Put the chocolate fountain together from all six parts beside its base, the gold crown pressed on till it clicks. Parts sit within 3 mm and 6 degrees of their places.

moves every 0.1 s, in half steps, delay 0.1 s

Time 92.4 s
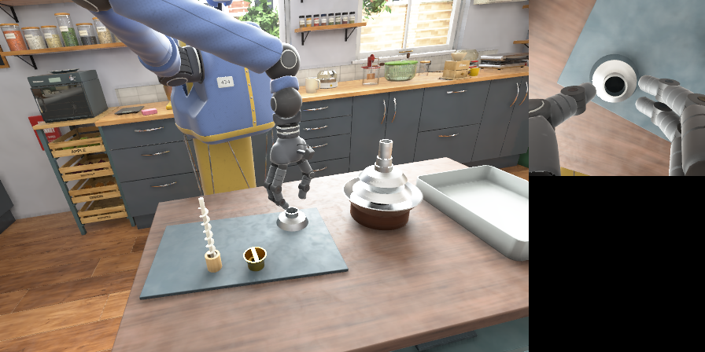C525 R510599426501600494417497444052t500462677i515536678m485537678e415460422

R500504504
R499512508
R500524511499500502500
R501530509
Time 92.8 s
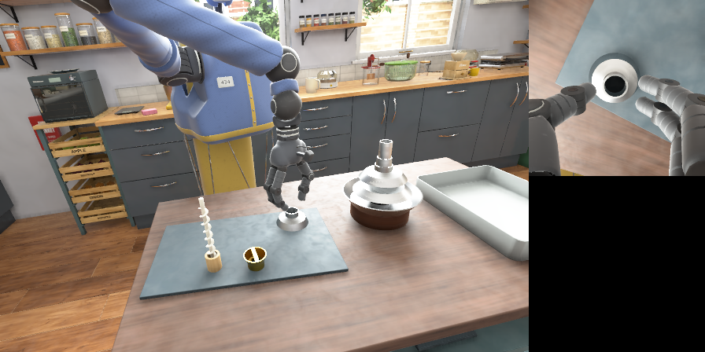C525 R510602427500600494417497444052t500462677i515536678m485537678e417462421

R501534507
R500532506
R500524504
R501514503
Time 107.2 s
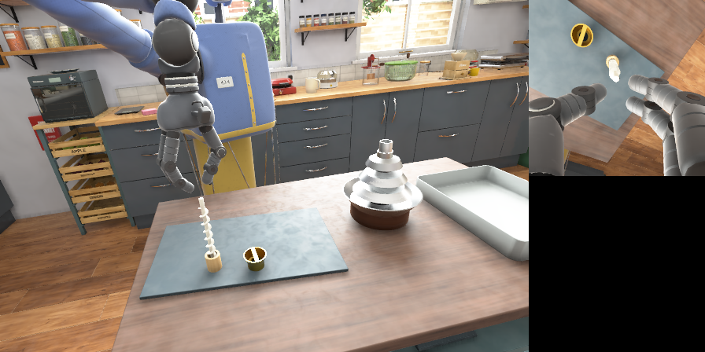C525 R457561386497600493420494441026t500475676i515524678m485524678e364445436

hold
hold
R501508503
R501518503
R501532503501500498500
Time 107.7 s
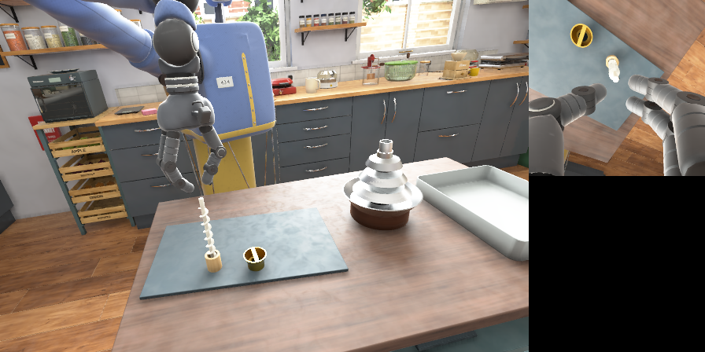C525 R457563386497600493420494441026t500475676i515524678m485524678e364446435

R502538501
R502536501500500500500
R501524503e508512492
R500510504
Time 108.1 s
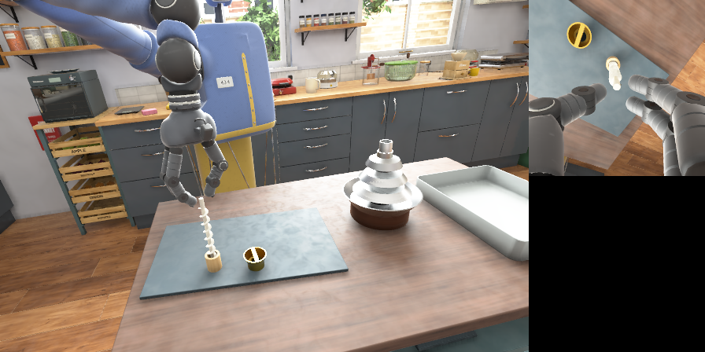C525 R457571386497600494420494441026t500475676i515524678m485524678e365450433

R500500504
hold
hold
Rt500504500i500496500m500496500
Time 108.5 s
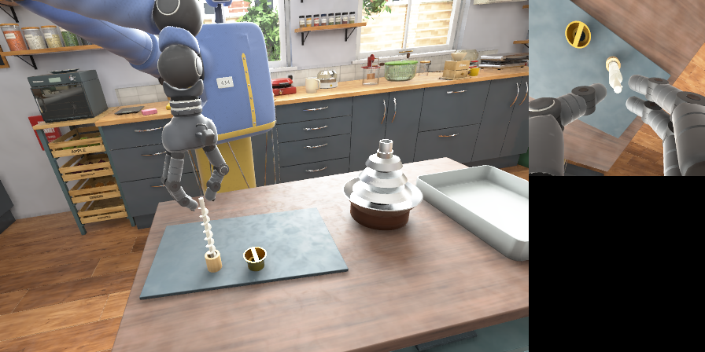C525 R457572386497600494420494441026t500475676i515524678m485524678e365450433

Ri500495500m500495500
Rt500504500i500495500m500495500
Rt500504500i500495500m500495500
Rt500504500i500495500m500495500
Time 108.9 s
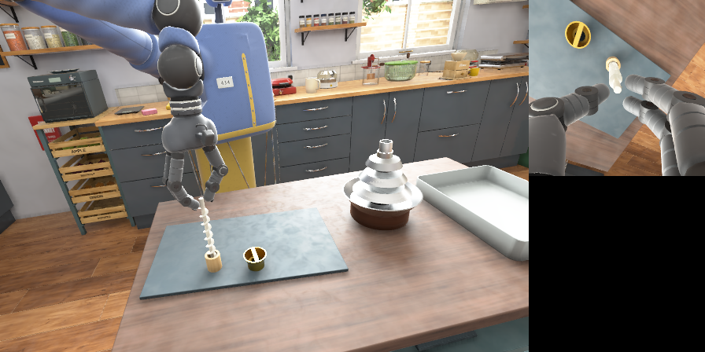C525 R457572386497600494420494441016t500480676i515518678m485518678e365450433

Rt500504500i500495500m500495500
Rt500504500i500495500m500495500
Rt500504500i500495500m500495500
Rt500504500i500495500m500495500
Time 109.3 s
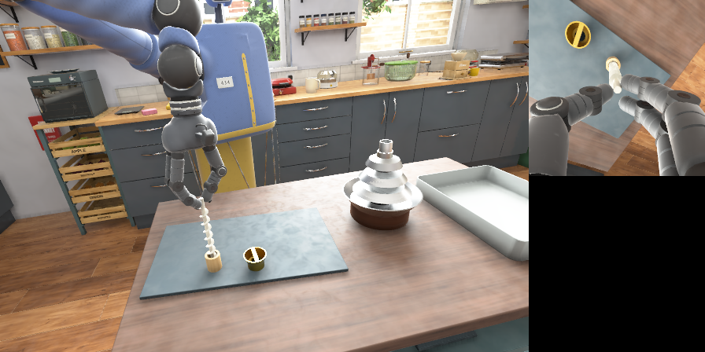C525 R457572386497600494420494441005t500485676i515513678m485512678e365450433

Rt500504500i500495500m500494500
Rt500501499i500498499m500499499
Rt500503498i500497498m500499498
Rm500500499
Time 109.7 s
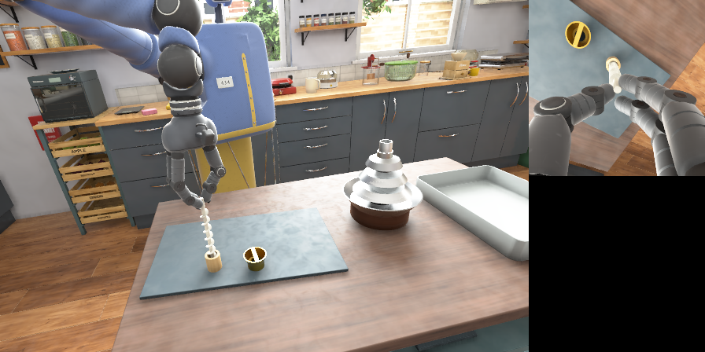C525 R457572386497600494420494441001t500486676i515511678m485509677e365450433

Rt500505499i500495499m500498500
Rt500504499m500498500
hold
Ri500495498
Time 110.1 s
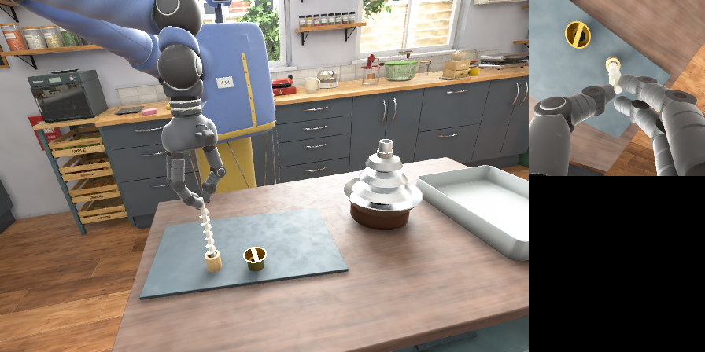C525 R457572386497600494420494441000t500487676i515511679m485507677e365450433

R501496503
R501488503
R501474503
R500450504
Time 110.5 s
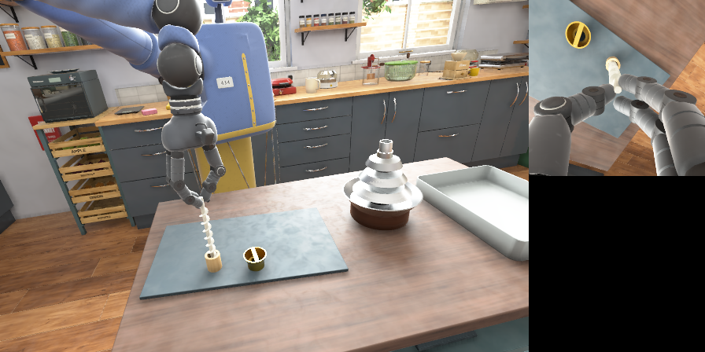C525 R457570386497600494420494441000t500487676i515511679m485507677e365449434

R502430505
R504410506e500462520
R512398507e508454523
R531398515e525454519
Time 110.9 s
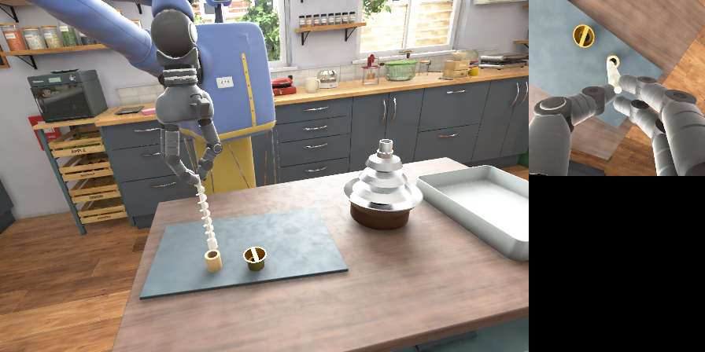C525 R458552386498600494420494441000t500487676i515511679m485507677e364441438

R551410524502502501500e542458513
R575430532502504501500e560462506
R590450538499504502500e572470498
R596462541499504502500e584458507
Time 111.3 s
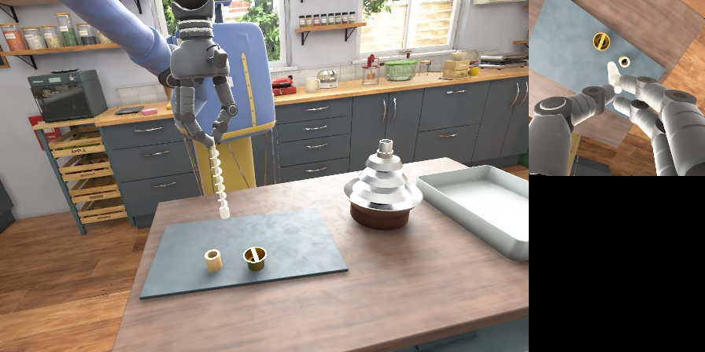C525 R473537392497600494418494442000t500487676i515511679m485507677e376432440

R597466543500504500500e586450517
R597466543500504500500e583462514
R597466543500504500500e580478506
R598470541501504498500e579486503
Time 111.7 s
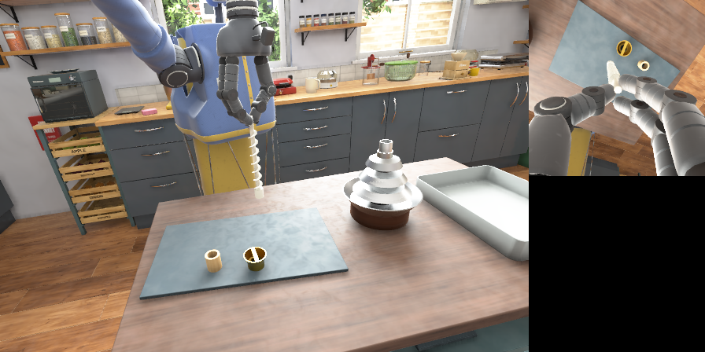C525 R493531401496600494417494445000t500487676i515511679m485507677e395423444

R598470541501504498500e580488506
R598468541498504499500e581488508
R599466544498504499500e588474524
R599466544500504500500e592466539
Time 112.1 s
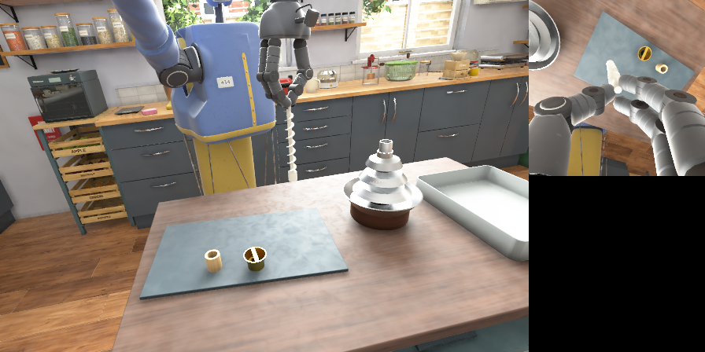C525 R514525409496600494415494448000t500487676i515511679m485507677e413418447

R596466545500504500500e589476536
R597468543501504498500e585490525
R598470541501504498500
R598470541498504499500
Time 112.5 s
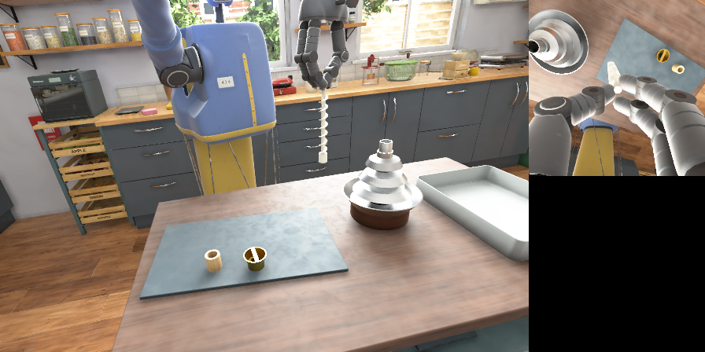C525 R535518417496600494414494450000t500487676i515511679m485507677e432413455

R597468543498504499500
R599466544500504500500e597486554
R599468544501504498500e597484563
R597468543498504499500
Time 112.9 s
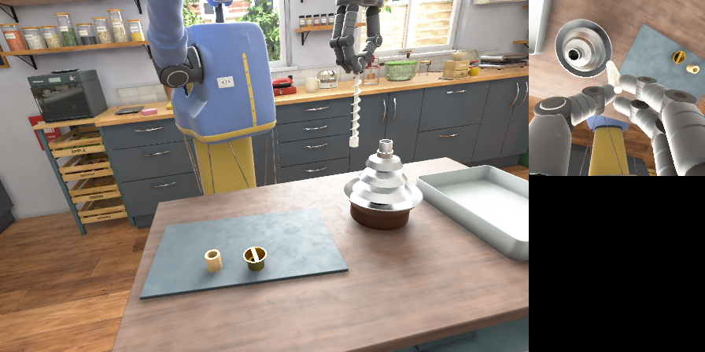C525 R556512426496600494412494453000t500487676i515511679m485507677e453410466

R591472541498504499500
R581482534
R564496527501502498500
R538510518
